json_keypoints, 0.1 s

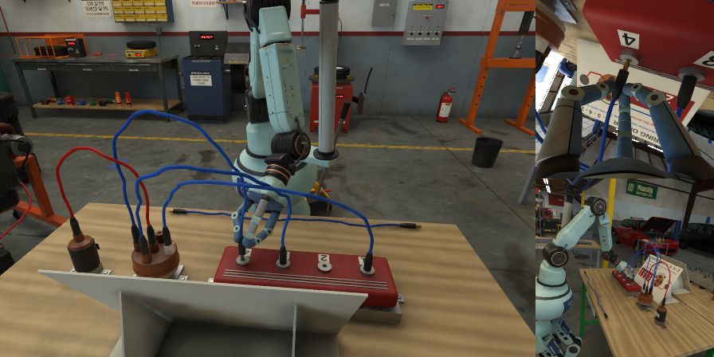R 449 259 131, 81 3 -59, 2 100 7, 7, tips 0 -23 146, 6 1 148, -4 2 147. Base. Camera 900 594 555, -76 -48 -44, -53 85 -1
{"arm": {"points": [352.3, 255.6, 202.2, 448.8, 246.0, 130.3, 449.2, 272.7, 132.3], "thumb": [0.0, -23.3, 145.7], "index": [6.3, 1.0, 147.7], "middle": [-4.1, 2.2, 146.8]}, "base": [0.0, 0.0, 0.000]}

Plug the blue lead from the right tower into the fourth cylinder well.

{"arm": {"points": [351.7, 255.5, 196.8, 448.2, 241.5, 124.6, 448.8, 277.1, 127.2], "thumb": [0.0, -10.1, 139.8], "index": [-15.9, -9.8, 131.5], "middle": [15.9, -9.0, 132.5]}, "base": [-0.1, 0.1, 0.000]}
